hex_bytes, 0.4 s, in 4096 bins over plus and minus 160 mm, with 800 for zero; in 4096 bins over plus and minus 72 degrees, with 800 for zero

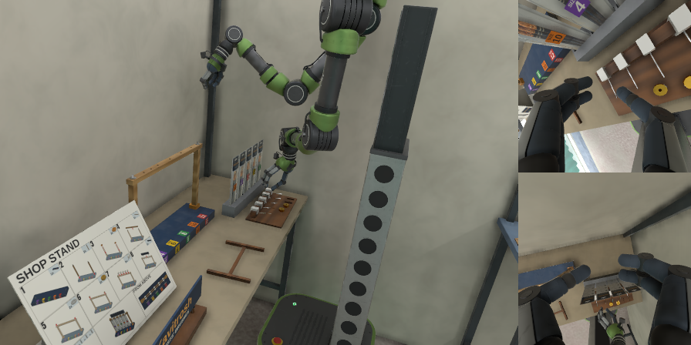R -191 283 1707, -27 92 28, 45 -14 88, 35, tips 0 -27 129, 12 25 131, -12 25 131. L 113 650 1563, -50 85 -15, 73 50 47, 34, tips 0 26 146, 12 -25 147, -12 -25 147. Base. Camera 794, 4 36 93, 99 -10 0

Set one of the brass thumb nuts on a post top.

800800800800800800B878008008008008008008008008007C69D58447397225C2B9F800800800800800800800800800800800800
